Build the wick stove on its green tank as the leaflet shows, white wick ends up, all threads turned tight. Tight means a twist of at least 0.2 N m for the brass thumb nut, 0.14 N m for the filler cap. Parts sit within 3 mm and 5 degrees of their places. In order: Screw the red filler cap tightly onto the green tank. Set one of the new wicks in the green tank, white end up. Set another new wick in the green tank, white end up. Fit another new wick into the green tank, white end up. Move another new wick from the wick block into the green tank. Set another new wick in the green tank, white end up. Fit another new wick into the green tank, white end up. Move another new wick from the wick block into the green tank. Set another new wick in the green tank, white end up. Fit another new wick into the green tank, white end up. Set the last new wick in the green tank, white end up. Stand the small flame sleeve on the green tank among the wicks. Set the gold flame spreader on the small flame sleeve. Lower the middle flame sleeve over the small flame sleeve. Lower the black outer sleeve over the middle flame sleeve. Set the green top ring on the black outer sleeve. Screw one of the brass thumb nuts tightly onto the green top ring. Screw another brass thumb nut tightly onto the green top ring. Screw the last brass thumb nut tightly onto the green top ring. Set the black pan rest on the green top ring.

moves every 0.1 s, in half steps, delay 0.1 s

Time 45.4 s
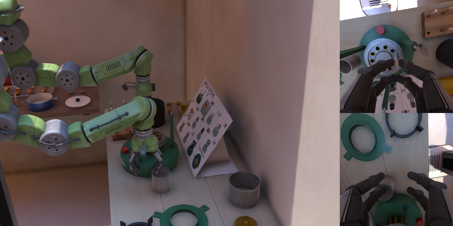C529 R475718540500600500400500498046t518469647i518531647m482531646r482469646e401673526 L470703619500600501499499600005t518510646i518490646m482494644r482506644e395657617

L498520494
L497506500499500498500
hold
hold
hold
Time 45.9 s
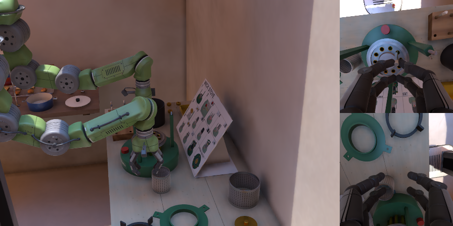C529 R476718540500600500400500498046t518469647i518531647m482531646r482469646e401673526 L470707617500600500496500600005t518510646i518490646m482494644r482506644e394659616

hold
L496500505
L496498508
L496498508
hold
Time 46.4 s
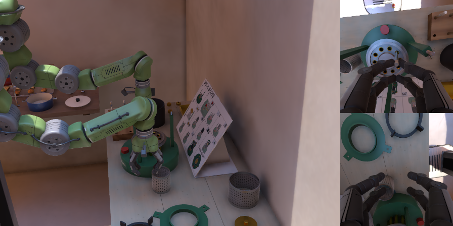C529 R476718540500600500400500498046t518469647i518531647m482531646r482469646e401673526 L470707617500600500496500600005t518510646i518490646m482494644r482506644e394659617

hold
hold
L497506500
L498514501
L498520501
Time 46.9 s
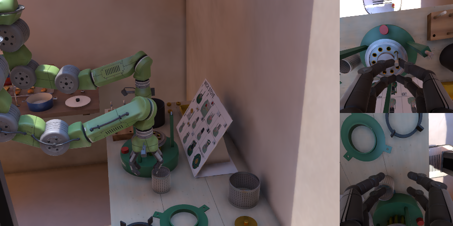C529 R475718540500600500400500498046t518469647i518531647m482531646r482469646e401673526 L470708618500600500496500600005t518510646i518490646m482494644r482506644e394660617

L499522498
L496534498
L496544498
L496550498
L499546498
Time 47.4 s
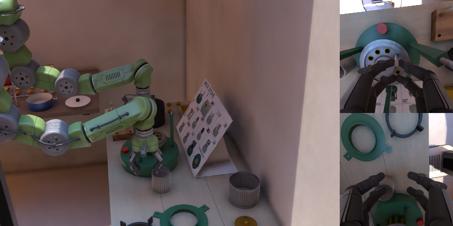C529 R475718540500600500400500498046t518469647i518531647m482531646r482469646e401673526 L470717618500600500496500600005t518510646i518490646m482494644r482506644e393664617

L499532498
L497516500
L497506500502500499500
hold
hold
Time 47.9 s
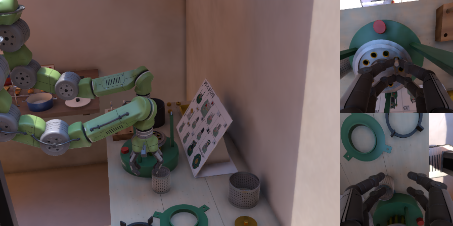C529 R476718540500600500400500498046t518469647i518531647m482531646r482469646e401673526 L470723617500600500496500600005t518510646i518490646m482494644r482506644e392667616

hold
Lt500495498i500507498m500504498r500496498
L498500501t500501500i500501500m500501500r500499500
Li500499500m500499500r500501500
L496496501t500502500i500499500m500498500r500502500
L496480501t500502500i500498500m500498500r500502500
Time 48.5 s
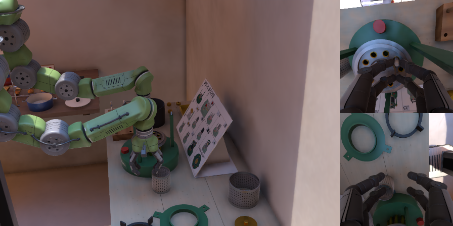C529 R476718540500600500400500498046t518469647i518531647m482531646r482469646e401673526 L470723617500600500496500600008t518512646i518488646m482493644r482507644e393667616

L499464506t500499500i500501500m500501500r500499500
L508462524t500504500i500495500m500494501r500506501
L514470547500498500500m500492501r500508501
L524476574t500505500i500495500m500491501r500509501
L530480592498496501500i500497500m500494501r500506501
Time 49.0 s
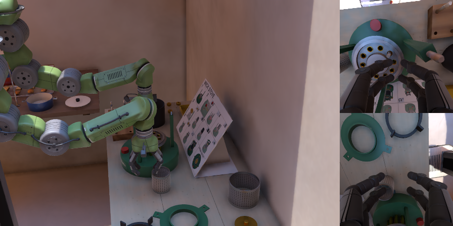C529 R475718540500600500400500498046t518469647i518531647m482531646r482469646e401673526 L472716624501600500495500600016t518516646i518484646m482487645r482513645e395664618

L519480597500496500500
L495480588502494499500m500498501r500502501
L455478567502494499500
L420482546500494500500
L399498531500494500500
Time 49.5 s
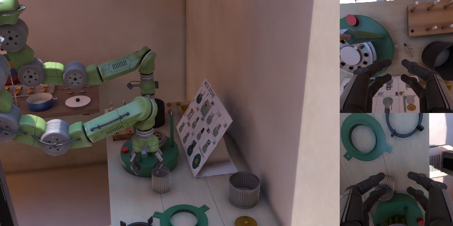C529 R476718540500600500400500498046t518469647i518531647m482531646r482469646e401673526 L471711646500600500490500600020t518518646i518482646m482482646r482518646e397660628

L394520525501494502500
L400546523501494502500
L409562522501494502500
L415570520500494503500
L420566516500494503500
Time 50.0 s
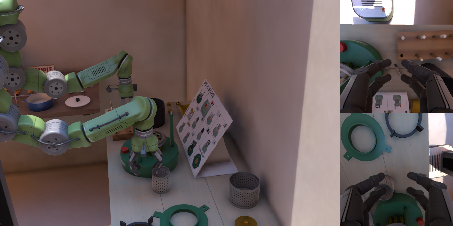C529 R475718540500600500400500498046t518469647i518531647m482531646r482469646e401673526 L446720653501600500485500599020t518518646i518482646m482482646r482518646e376670627

L439554512
L463540507
L484520502
L494506499
hold
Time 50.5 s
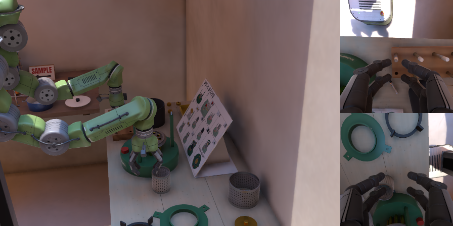C529 R475718540500600500400500498046t518469647i518531647m482531646r482469646e401673526 L435731655500600500483500599020t518518646i518482646m482482646r482518646e365676624

hold
L499508498
L499520498t500498500i500502500m500502500r500498500
L499524498t500496500i500505500m500505500r500495500
L499522498t500496500
